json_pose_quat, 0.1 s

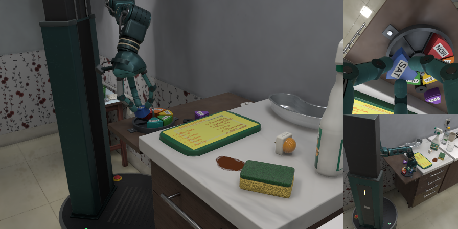R 222 -319 41, 19 0 -98, 54 83 10, 27, tips 0 -21 153, 18 10 153, -20 12 152. Base. Camera 510 -1242 391, -19 91 -37, 98 19 -4
{"arm": {"position": [0.222, -0.319, 0.041], "rotation": [0.092, 0.288, 0.953, 0.026], "gripper": 0.027, "thumb": [0.000, -0.021, 0.153], "index": [0.018, 0.010, 0.153], "middle": [-0.020, 0.012, 0.152]}, "base": [0.000, 0.000, 0.000]}

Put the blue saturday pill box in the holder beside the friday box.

{"arm": {"gripper": 0.012, "thumb": [0.000, -0.015, 0.150], "index": [0.011, 0.004, 0.149], "middle": [-0.014, 0.008, 0.150]}}
